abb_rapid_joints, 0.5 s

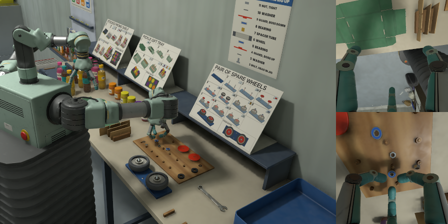R joints 85 36 -101 84 -119 90 88, 557 -229 31, 0 0 -100, -41 91 0, 26, tips 0 -21 133, 18 11 132, -18 10 132. L joints 108 40 -94 104 -113 114 -64, 478 193 250, 0 0 -100, 0 -100 0, 142, tips 0 82 147, 71 -41 147, -71 -41 147. Torso joints 410. Base. Camera -640 -1026 923, 76 46 -46, 54 -84 4
T_ROB_R: MoveAbsJ [84.6,36.3,-101.1,83.6,-119.4,89.6,87.8], vmax, fine, tool0;
T_ROB_R: g_MoveTo 26.1;
T_ROB_R: Set_thumb [0.0,-21.2,132.9];
T_ROB_R: Set_index [17.9,10.6,132.1];
T_ROB_R: Set_middle [-18.4,10.5,132.1];
T_ROB_L: MoveAbsJ [107.6,40.1,-94.5,104.4,-113.2,114.3,-63.6], vmax, fine, tool0;
T_ROB_L: g_MoveTo 142.1;
T_ROB_L: Set_thumb [0.0,82.0,146.6];
T_ROB_L: Set_index [71.1,-41.0,146.5];
T_ROB_L: Set_middle [-71.1,-41.0,146.5];
Set_torso [410.1];
Set_base [0.0,0.0,0.0];

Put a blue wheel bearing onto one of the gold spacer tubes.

T_ROB_R: MoveAbsJ [82.5,35.8,-101.1,82.3,-120.0,87.7,88.1], vmax, fine, tool0;
T_ROB_R: g_MoveTo 26.2;
T_ROB_R: Set_thumb [0.0,-21.2,133.0];
T_ROB_R: Set_index [18.0,10.8,132.0];
T_ROB_R: Set_middle [-18.5,10.5,132.0];
Set_base [0.1,-0.1,0.0];
